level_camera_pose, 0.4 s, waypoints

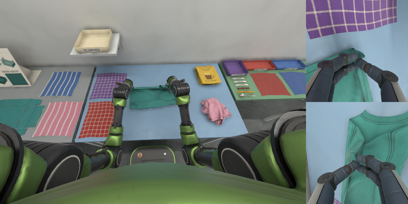R 122 666 489, -4 92 40, 32 39 -87, 0, tips 0 -4 143, 12 6 145, -12 6 145. L -183 711 513, -6 89 45, 28 -42 86, 0, tips 0 6 142, 12 -7 145, -12 -6 145. Base. Camera 1531, 0 88 48, 100 0 0
R531666372496592540532539413000t500500500i500500500m500500500 L454678378494589545528458586000t500500500i500500500m500500500 B500500500

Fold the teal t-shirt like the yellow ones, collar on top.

R531673366495588547532546417000t500509496i500492496m500492496 L454680376493584553529451582000t500492496i500507497m500507497
